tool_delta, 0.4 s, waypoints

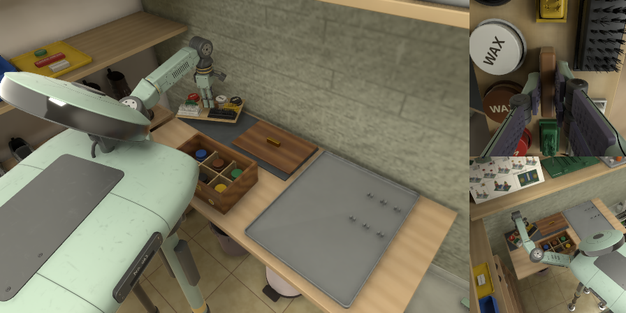R -169 745 1132, 0 100 0, -26 0 -96, 13. Base. Camera 864, -6 69 73, 100 8 0

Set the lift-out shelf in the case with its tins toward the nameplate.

R513545469500500447493
